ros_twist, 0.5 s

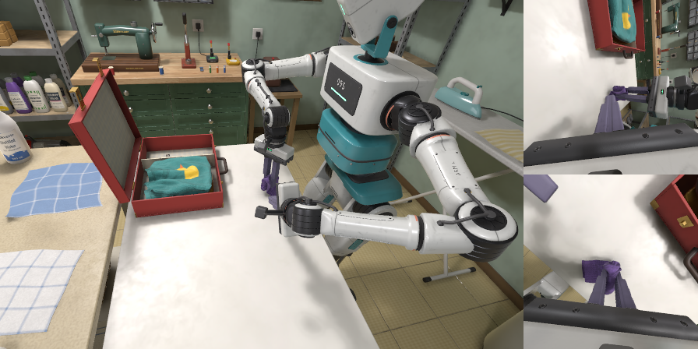R 353 28 42, 0 0 -100, 61 -79 0, 18. L 393 182 109, -2 -82 -58, -2 -58 82, 0. Base. Camera 618 729 681, -24 -74 -63, -96 26 7

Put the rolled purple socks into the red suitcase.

right_twist: {linear: {x: 0.000, y: 0.000, z: 0.066}, angular: {x: 0.00, y: 0.00, z: -0.03}}
right_gripper: {position: 0.015}
left_twist: {linear: {x: 0.000, y: 0.000, z: 0.000}, angular: {x: 0.00, y: 0.00, z: 0.00}}
left_gripper: {position: 0.001}
cmd_vel: {linear: {x: 0.000, y: 0.000}, angular: {z: 0.000}}
